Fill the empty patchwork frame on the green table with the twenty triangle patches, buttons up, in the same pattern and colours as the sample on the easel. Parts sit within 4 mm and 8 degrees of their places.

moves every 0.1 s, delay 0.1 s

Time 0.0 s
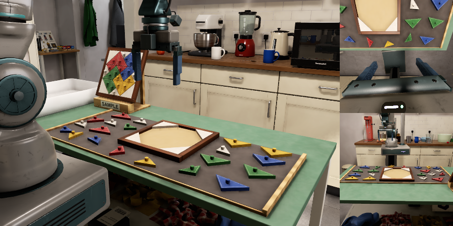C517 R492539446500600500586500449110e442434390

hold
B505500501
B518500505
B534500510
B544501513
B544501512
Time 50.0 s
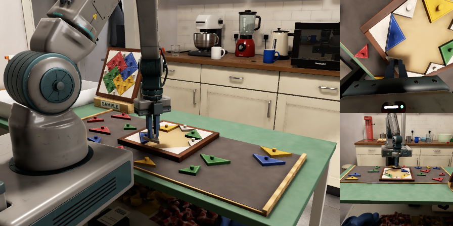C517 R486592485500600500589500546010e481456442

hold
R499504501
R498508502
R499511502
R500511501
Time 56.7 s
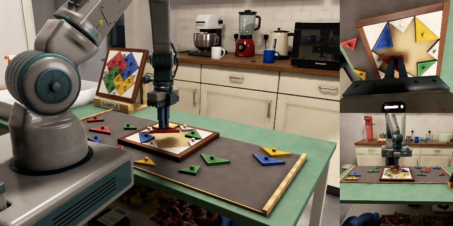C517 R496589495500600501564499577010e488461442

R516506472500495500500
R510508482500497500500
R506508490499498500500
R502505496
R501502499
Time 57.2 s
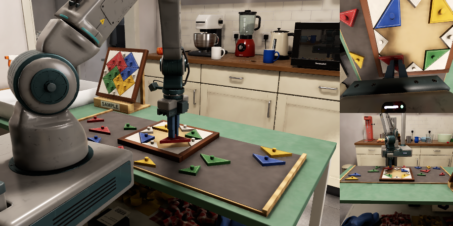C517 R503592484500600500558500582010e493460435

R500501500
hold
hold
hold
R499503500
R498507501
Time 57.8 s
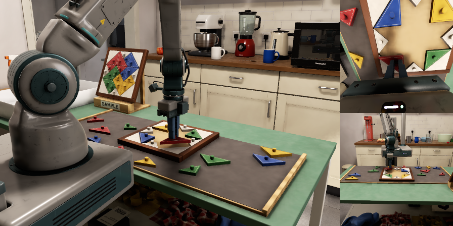C517 R503593484500600500558500582010e494461435

R498511501
R499511500
R500509499
R500505498
R500503498
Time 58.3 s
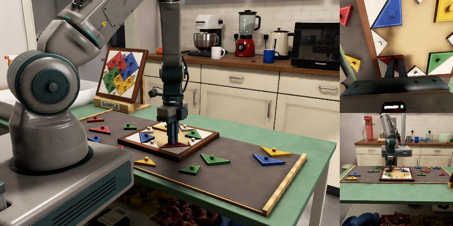C517 R503598484500600500558500582010e495463438

R500502499500500500514
hold
hold
hold
R500499500
R500493500
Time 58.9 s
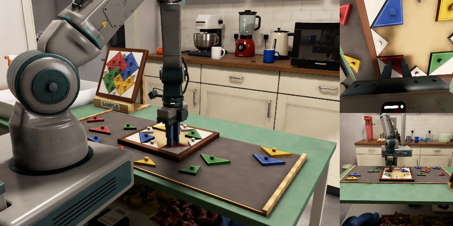C517 R503598483500600500558500582024e495464439

R499486501
R495484505
R490486513
R482490524
R474492533500500500506
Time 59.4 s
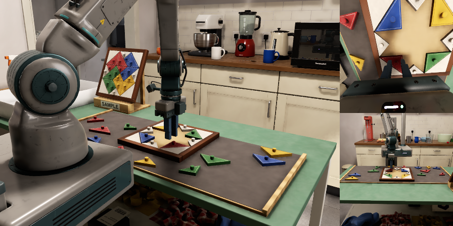C517 R500592486500600500558500582024e492461437

R467495541
R463497546
R462499548e486512529
R462500548
R462502547
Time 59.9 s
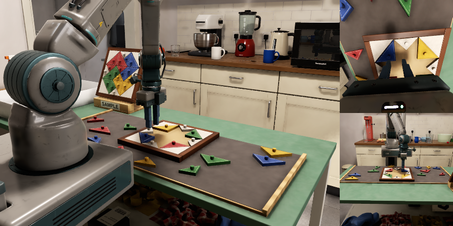C517 R482590507500600500558500582030e484464450

R462503547
R465505543
R470507537
R478508528501500500500
R485507520
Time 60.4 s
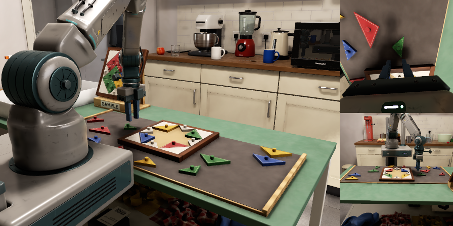C517 R462592529500600499558501582030e474474465

R492504510
R496501504
R499500501
hold
hold
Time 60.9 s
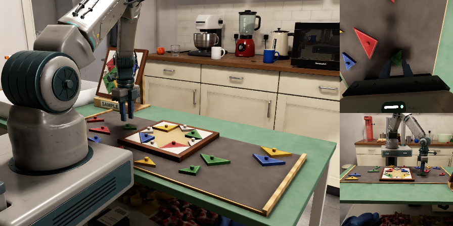C517 R458594535500600500558500582030e471477469

R501506500
R501511500
R500514500
R500512499
R500508499
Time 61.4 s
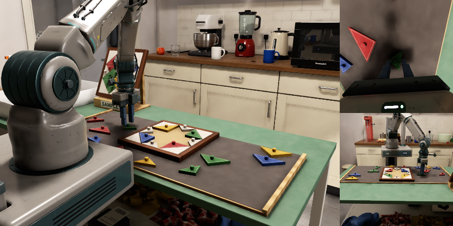C517 R458599535500600500558500582030e471480471

R500504500500500500470
hold
hold
hold
R500499500
R500493500
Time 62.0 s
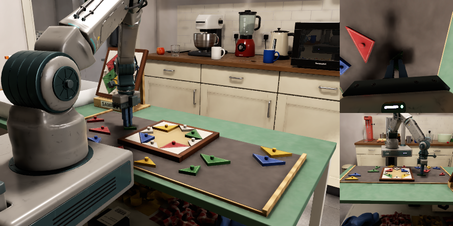C517 R458600535500600500558500582010e471481472

R501486500
R507480497500505500500
R516478493500511500500
R529480488500520500500
R540485485500529500500
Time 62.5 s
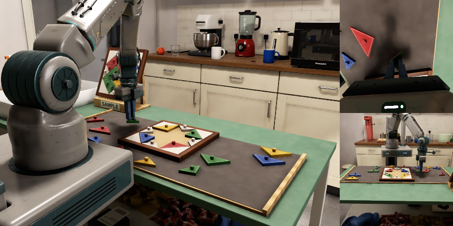C517 R463591533500600500566500575010e472476468

R549490482500536500500
R555495479500540500500
R559498477500542500500
R558500477500542500500
R555500479500539500500
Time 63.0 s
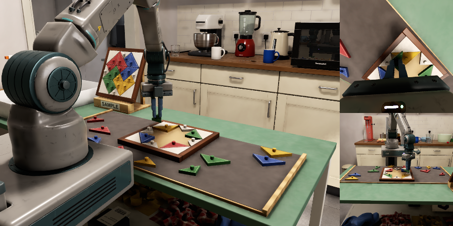C517 R491588523500600500599500514010e479470460

R550501482500536500500
R540504485500529500500
R529507489500521499500
R518508493500513499500
R510507496500507500500
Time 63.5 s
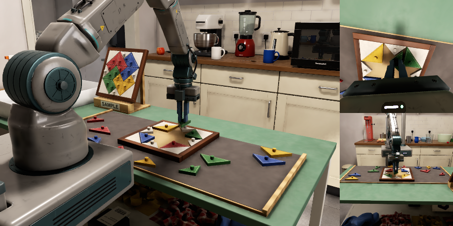C517 R513590516500600500592500460010e485472456

R505505498500503500500
R502503499
hold
R499500500500500500500
R499500500
hold
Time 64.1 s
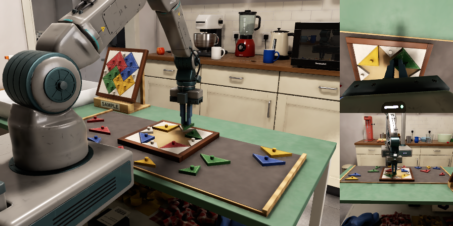C517 R515592516500600500590500456010e487473457

R500501500
R499505500
R499510500
R499512500500501500500
R500511501
R502508501
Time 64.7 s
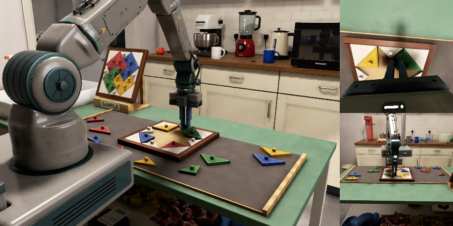C517 R514596516500600500590500456010e487475458

R503506501
R503504501
R502502501500500500514
hold
hold
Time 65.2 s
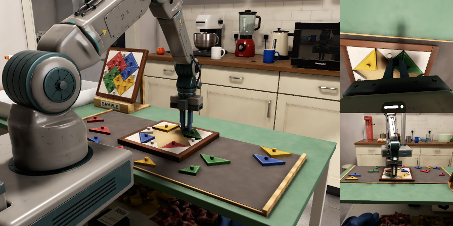C517 R515598516500600500590500456025e488478459

hold
R499498500
R500492500
R499486500
R492484500
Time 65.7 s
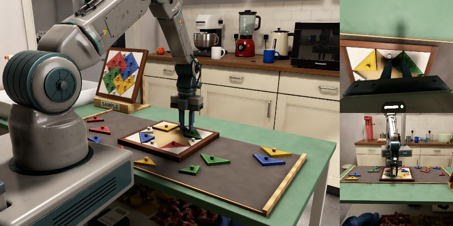C517 R515597516500600500590500456024e488477459

R481487500
R466489501e484484497
R454492501500500500506
R442495501
R435497501500501500500
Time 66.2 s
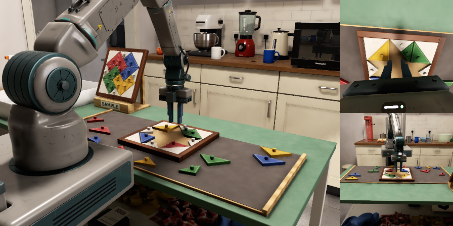C517 R502591516500600500590500456028e481469458

R432498501
R432499500
R431500501
R431500501
R431500501500501500500
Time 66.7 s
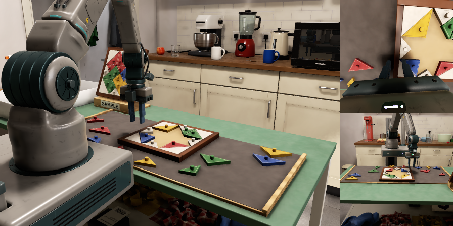C517 R466590515500600500589500455030e461462460

R432500501
R432501501
R433503501
R439506501500501501500
R447508501
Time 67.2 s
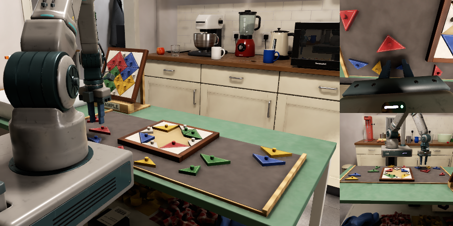C517 R429591514501600500589499454030e439461462

R460508501
R472506500
R485503500
R494501500
hold
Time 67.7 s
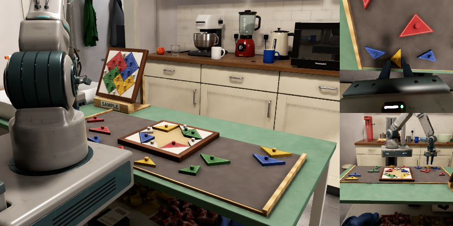C517 R410594513500600500588500453030e427464464

hold
hold
R500506499
R499512499
R499515499
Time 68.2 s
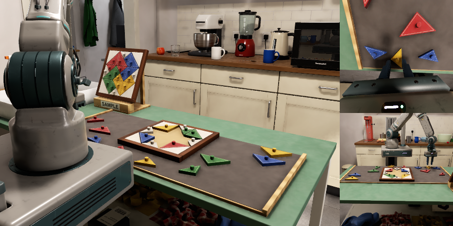C517 R409596513500600500588500453030e427465465

R500513500
R501508500
R500504500500500500470
R500501500
hold
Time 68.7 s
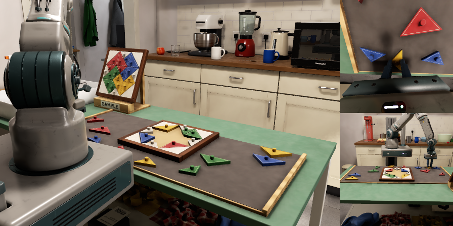C517 R409601513500600500588500453010e426468467

hold
R500499500
R500493500
R501486500500499500500
R509480500500496500500
R519477500500491500500
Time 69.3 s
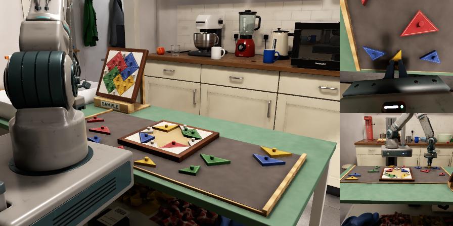C517 R410597513500600500589500454010e426466466

R533479500500483500500
R545484500500475500500
R557491501499469500500
R564495502499466500500
R567498502500465500500
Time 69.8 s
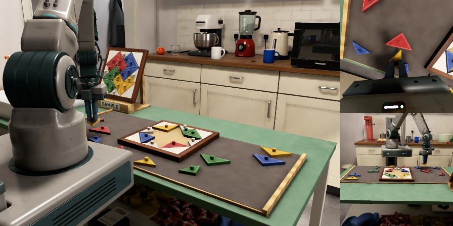C517 R432588515500600500600500495010e443460462

R568500501500464500500
R568500501500464500500
R567500501500464500500e553511488
R563501501500466499500
R557502501500469499500
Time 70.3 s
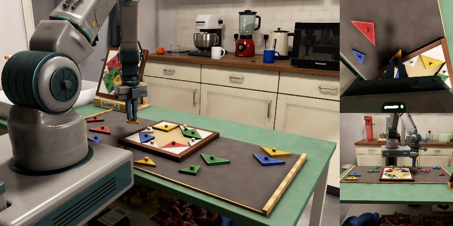C517 R468588517500600500582500557010e471464458

R545505501500475500500
R534507501500481500500
R522508501500488500500
R511507501500494500500
R504505500
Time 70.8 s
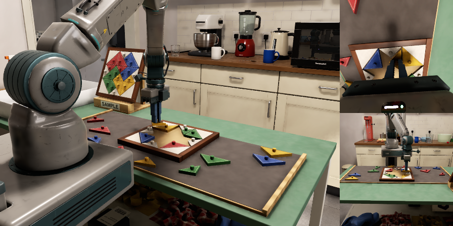C517 R488591518500600500557500582010e487471454

R502503500500499499500
hold
hold
hold
R500505499500499501500
R501510499
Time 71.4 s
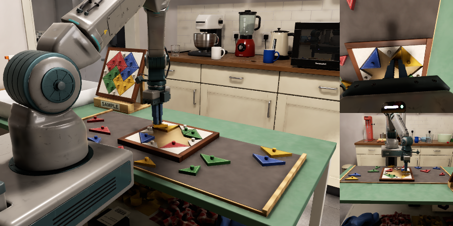C517 R488592518500600500555500583010e488472455

R501513500
R500512500
R499508502
R499505503
R499503503
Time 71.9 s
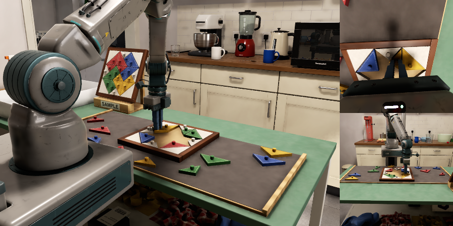C517 R488598518500600500555500584010e489475457

R499502501500500500514
hold
R500502500
hold
R501499500
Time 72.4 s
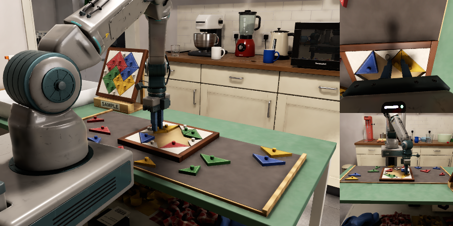C517 R488599519500600500555500584024e489476458

R500493500
R501486499
R506484495500501500500
R514486489500504500500
R526489480500507500500
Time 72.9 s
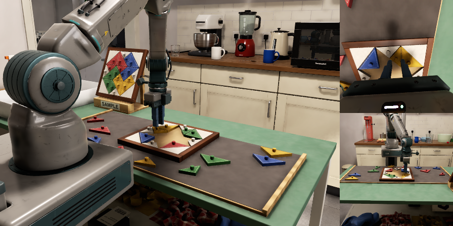C517 R490593518500600500556500583024e489473456

R536492471500509500506
R546495465500512500500
R551498461500514500500
R553499459500514500500
R553500458500514500500
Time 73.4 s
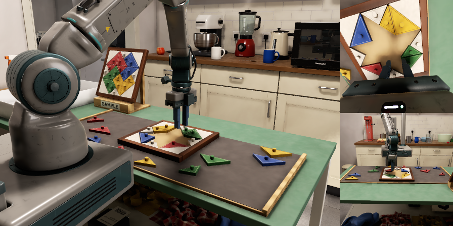C517 R513590502500600500572500570030e496468443

R553500458500514500500
R554500459500514500500
R553500459500514500500e520507472
R553501459500514500500e520509472
R553502458500514500500e519511475
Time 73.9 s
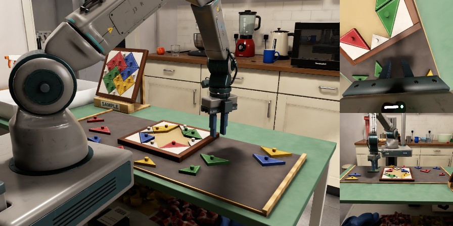C517 R542590480500600500587500549030e507470429

R552503459499514500500e518513478
R547505463499513500500
R541507469500511499500
R531507476500508499500
R522506483500505500500
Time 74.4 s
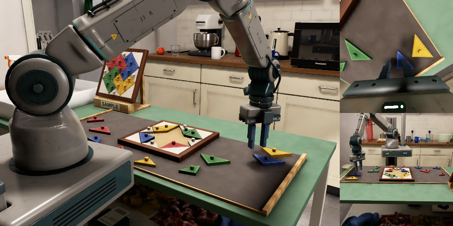C517 R568593462500600500596500528030e517477418

R512503491500503500500
R505501497
R501500500
hold
hold
hold
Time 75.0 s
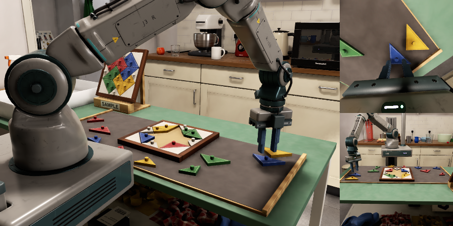C517 R573594459500600500597500524030e520480416

R500505500
R501511500
R501514501
R500512501
R500508500
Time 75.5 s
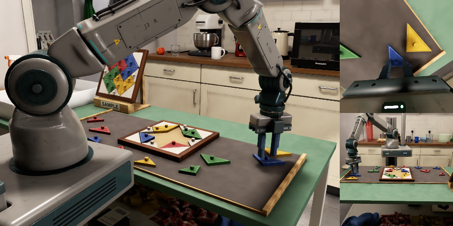C517 R573599459499600500597500524030e521483416

R500504499500500499470
hold
hold
R500500500
R500499500
R500493500
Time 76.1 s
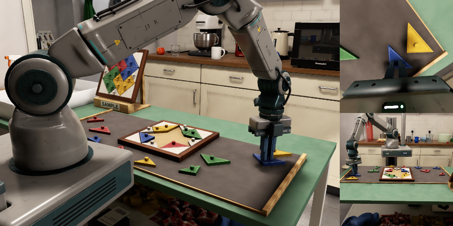C517 R573600459500600500597500524010e521484417

R499486501
R493480504500499500500
R485477509500497500500
R474480516500493501500
R464485523500490501500
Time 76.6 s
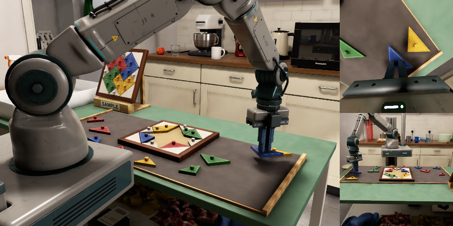C517 R570593461501600500597499526010e518478417

R456491528500488500500
R450495532500487500500
R447497534500486500500
R447499534500486500500
R448500533500486501500
